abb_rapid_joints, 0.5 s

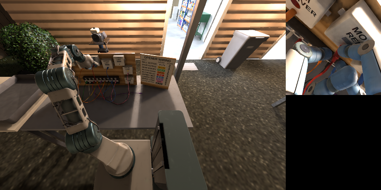R joints 25 42 27 71 20 42 94, 367 -646 286, 2 -65 -76, -100 -2 0, 16, tips 0 -17 156, 24 0 157, 0 18 157, 24 0 99. Torso joints 576. Base. Head -90 48. Camera -60 84 727, 0 -67 -74, -100 0 0
MoveAbsJ [24.6,41.6,26.6,71.0,19.6,42.3,94.3], vmax, fine, tool0;
g_MoveTo 16.1;
Set_thumb [0.0,-16.8,156.0];
Set_index [23.8,0.0,157.3];
Set_middle [0.0,18.2,156.9];
Set_ring [23.8,0.0,98.6];
Set_torso [576.5];
Set_base [0.0,0.0,0.0];
Set_head [-90.0,48.0];

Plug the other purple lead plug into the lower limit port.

MoveAbsJ [24.4,41.7,26.3,71.1,19.8,42.4,94.2], vmax, fine, tool0;
g_MoveTo 20.9;
Set_thumb [0.0,-20.7,157.6];
Set_index [22.9,0.0,158.1];
Set_middle [0.0,19.3,156.8];
Set_ring [23.4,0.0,98.7];
Set_base [-0.1,0.0,0.0];
Set_head [-89.9,48.0];
